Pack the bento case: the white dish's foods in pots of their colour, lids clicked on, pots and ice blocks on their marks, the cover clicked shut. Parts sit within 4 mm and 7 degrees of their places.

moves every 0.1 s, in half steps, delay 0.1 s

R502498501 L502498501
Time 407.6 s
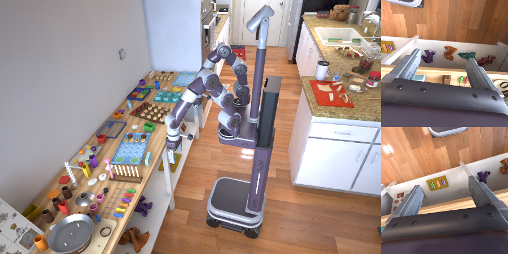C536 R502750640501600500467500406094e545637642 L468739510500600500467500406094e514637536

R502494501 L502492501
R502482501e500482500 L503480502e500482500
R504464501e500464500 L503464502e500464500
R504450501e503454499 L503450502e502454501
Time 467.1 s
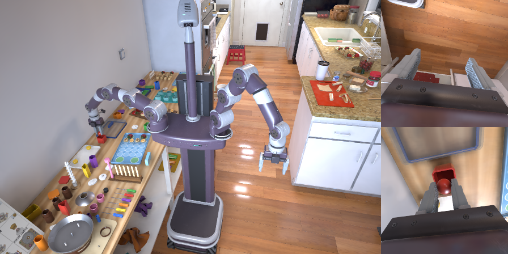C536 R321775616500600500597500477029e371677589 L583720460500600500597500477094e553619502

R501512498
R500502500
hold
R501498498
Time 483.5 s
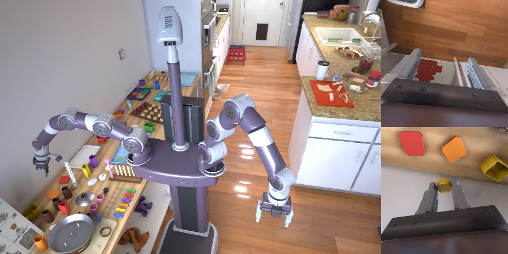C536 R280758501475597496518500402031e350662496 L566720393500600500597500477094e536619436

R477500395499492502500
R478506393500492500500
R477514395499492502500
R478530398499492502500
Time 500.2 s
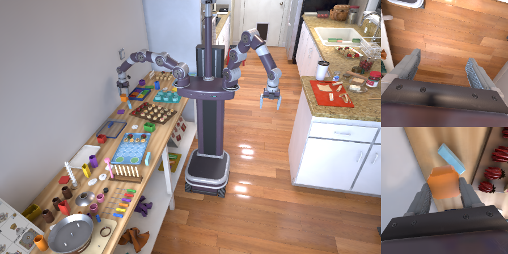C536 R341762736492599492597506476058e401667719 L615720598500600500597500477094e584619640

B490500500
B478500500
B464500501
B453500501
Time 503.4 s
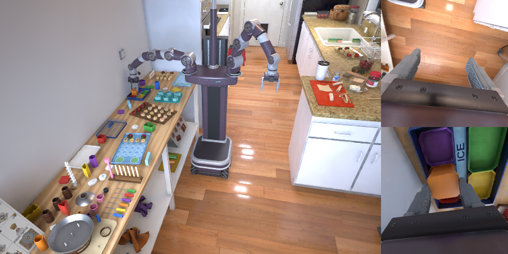C536 R351779795493599492596504472058e411688778 L629720658500600500598500478094e599619700

R500500500
hold
hold
R503500499502500501512
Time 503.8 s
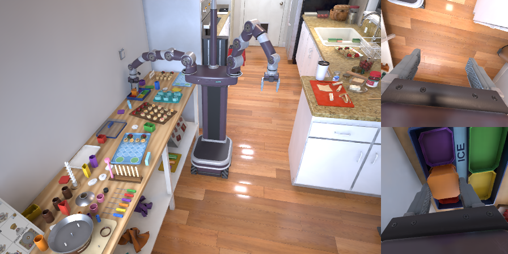C536 R351779795494599492596504472058e411689778 L629720658500600500598500478094e599619700

hold
R500500500
hold
R501492498
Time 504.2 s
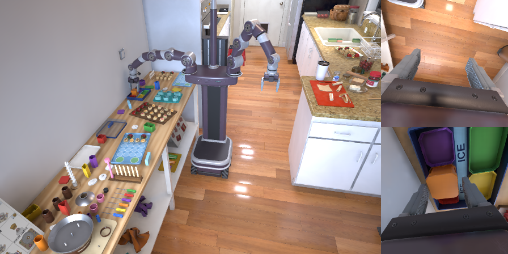C536 R351780795493599493596504472070e411688778 L629720658500600500598500478094e599619700

R503468499
R505446503500504500500
R522458525501526498500
R541482547502548497500
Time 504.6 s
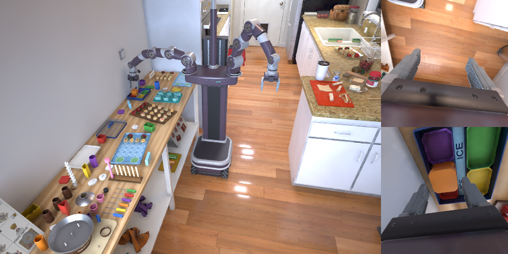C536 R351773796493599493595505469070e411683778 L629720658500600500598500478094e599619700

R550496558502556497500
R549498563502558497500
R549498560501558496500
R550498558501558496500
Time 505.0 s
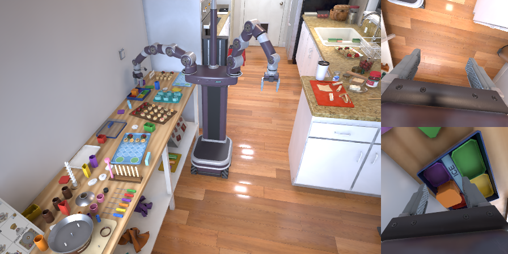C536 R361772809493600497574503433070e416676784 L629720658500600500598500478094e599619700

R550498558502558494500
R549498560502560494500
R550500558501560496500
R551508557501558496500
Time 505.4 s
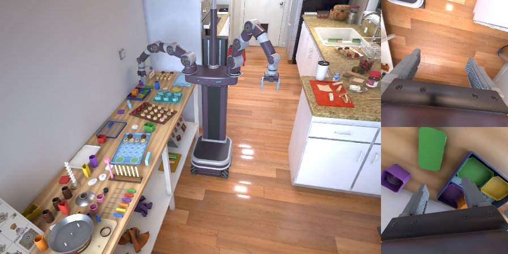C536 R371772822497600500538501407070e420674791 L629720658500600500598500478094e599619700

R545528550501548496500
R537546542499536497500
R520534524499520497500
R507512507
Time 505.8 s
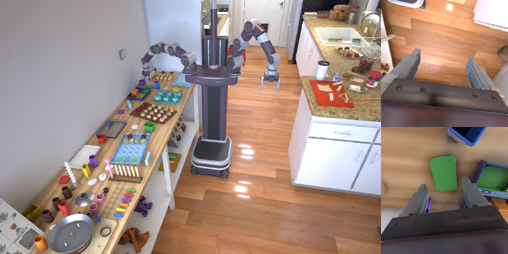C536 R379778832499600500508500400070e423679797 L630720658500600500598500478094e599619700

hold
hold
hold
hold
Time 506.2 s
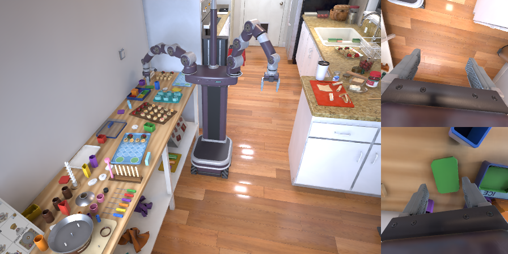C536 R380780833500600500505500400070e424681798 L629720658500600500598500478094e599619700

R499498497
hold
R499498497
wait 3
R503530495499502502500
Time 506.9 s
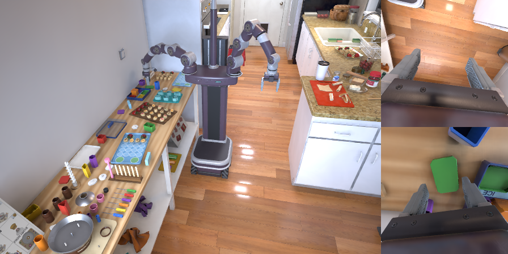C536 R379780832500600500506500400070e423681798 L629720658500600500598500478094e599619700

R503558492
R502556494
R499534497
R501516498
